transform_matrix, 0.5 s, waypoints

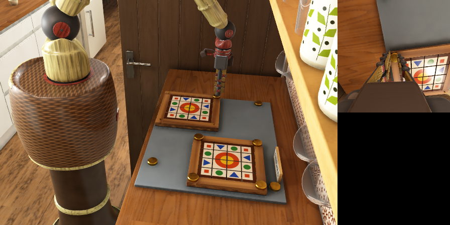R 641 177 71, -1 0 -100, -27 -96 0, 20. Base. Camera 385 -1160 843, 2 83 -55, 100 -2 0
matrix: 0.963 -0.270 -0.005 0.641 -0.270 -0.963 -0.002 0.177 -0.004 0.004 -1.000 0.071; gripper: 0.020
base: 0.000 0.000 0.000

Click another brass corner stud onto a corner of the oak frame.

matrix: 0.968 -0.253 -0.004 0.821 -0.253 -0.968 -0.004 0.150 -0.003 0.005 -1.000 0.065; gripper: 0.045
